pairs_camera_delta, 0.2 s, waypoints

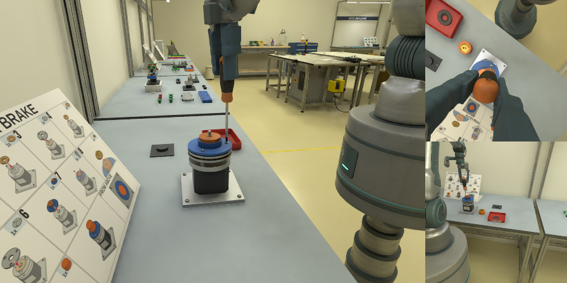R 36 -146 559, 6 91 41, 45 34 -83, 31. Base. Camera 376, 0 -92 -38

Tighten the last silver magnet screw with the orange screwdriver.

position x=-6 y=+1 z=+1 rotation rx=+0.0 ry=+19.7 rz=+8.8 grip=-9 | base forward=+0 left=+0 turn_left=+0.0
